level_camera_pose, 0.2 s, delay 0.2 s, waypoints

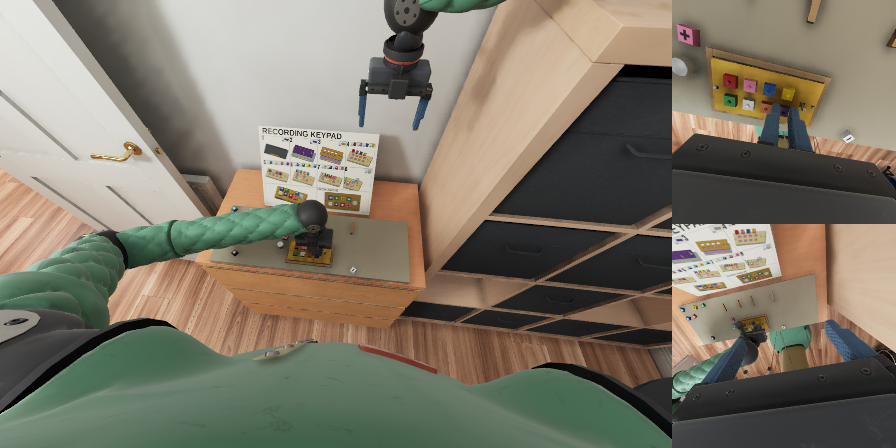R 118 342 495, 0 100 0, 100 0 -10, 110. L -65 748 373, 0 100 0, 99 0 -12, 13. Camera 803, 0 84 54, 100 0 0
R530586374500600500600500490110 L484687343500600500599500488013

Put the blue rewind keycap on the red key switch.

L472683349500600500592500461025
